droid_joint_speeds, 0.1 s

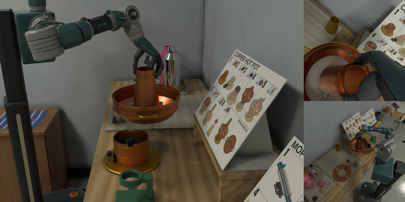R joints 83 100 -71 120 81 -81 41, 387 -424 309, -19 7 -98, 92 -35 -21, 66, tips 15 7 124, 25 88 125, 6 89 125, -11 42 56, -22 42 51. Torso joints 734. Base. Camera -63 -1535 623, 37 86 -34, 92 -40 -1

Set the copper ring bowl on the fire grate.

[0.00, 0.65, -0.04, -0.03, 0.29, 0.20, -0.63, 0.46, 0.000, 0.000, 0.000, 0.000, 0.000, 0.000, 0.000, 0.000, 0.000, 0.000, 0.000, 0.000, 0.000, 0.000, 0.000, 0.000, 0.000, 0.000, 0.00]
